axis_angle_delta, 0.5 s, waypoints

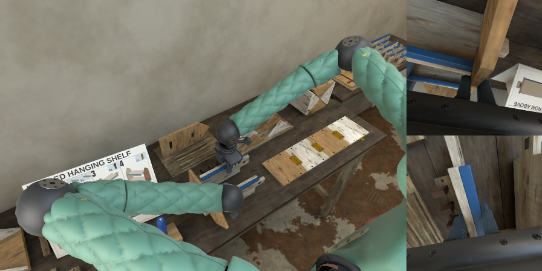R 674 -42 90, 1 -1 -100, -100 0 -1, 25. L 605 101 104, 65 -1 -76, 0 100 -1, 12. Base. Camera 97 416 1045, 59 -36 -72, -54 -84 -3

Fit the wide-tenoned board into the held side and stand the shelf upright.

right position: 0.0 1.2 0.0; rotation: 0.83 -0.24 -0.51 0.2; gripper: 0.0
left position: 0.0 0.0 0.1; gripper: 0.0
base: 0.0 0.0 0.0
